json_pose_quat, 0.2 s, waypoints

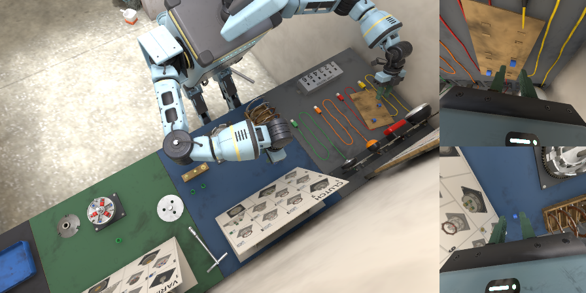R 522 -114 154, -1 -1 -100, -97 22 1, 29. L 588 538 67, 40 -12 -91, 33 94 2, 30. Base. Camera 686 -441 1053, -31 21 -93, 58 82 -1
{"right": {"position": [0.522, -0.114, 0.154], "rotation": [0.006, 0.623, -0.782, 0.000], "gripper": 0.029}, "left": {"position": [0.588, 0.538, 0.067], "rotation": [0.213, 0.164, 0.963, -0.028], "gripper": 0.030}, "base": [0.000, 0.000, 0.000]}

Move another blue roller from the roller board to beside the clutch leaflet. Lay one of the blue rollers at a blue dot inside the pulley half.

{"right": {"position": [0.536, -0.076, 0.121], "rotation": [0.001, 0.647, -0.763, -0.002]}, "left": {"position": [0.589, 0.537, 0.066], "rotation": [0.213, 0.164, 0.963, -0.027]}}
